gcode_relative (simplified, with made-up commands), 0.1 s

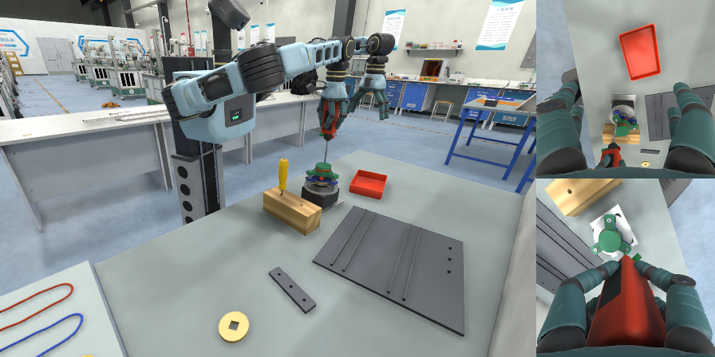R 440 38 283, 0 1 -100, -65 76 0, 16, tips 19 -15 129, 19 17 130, -19 19 131, -19 -17 130. L 535 206 301, 0 0 -100, 94 -34 0, 112, tips 19 66 131, 19 -66 131, -19 -66 131, -19 66 131. Base. Camera 612 -778 476, -39 81 -44, 90 44 2

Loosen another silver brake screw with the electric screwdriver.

T1 G91 G1 X0.0 Y0.0 Z0.0 A0.0 B0.0 C0.0 S1.5
